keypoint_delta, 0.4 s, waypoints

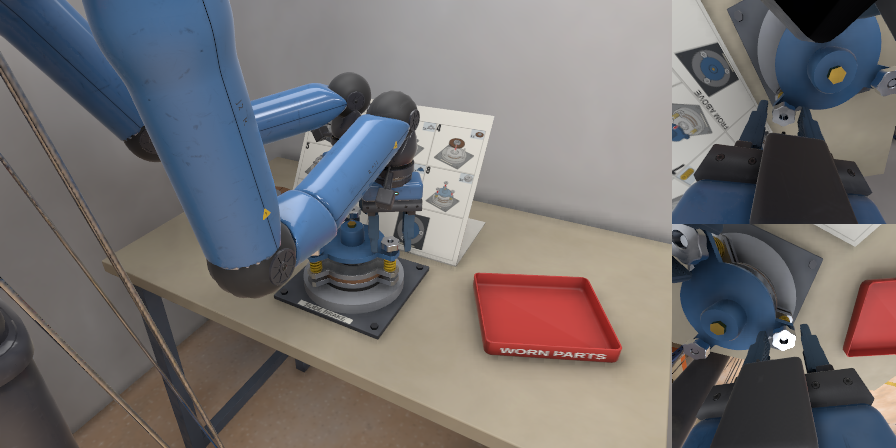R 73 464 698, 0 100 0, 100 0 -2, 46. L 11 464 815, 0 100 0, -88 0 -47, 45. Base. Camera 586, -2 52 85, 100 4 0

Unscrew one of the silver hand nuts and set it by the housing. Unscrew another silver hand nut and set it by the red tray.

R500500500547500516454500485 L500500500533501536467501464 B500500500
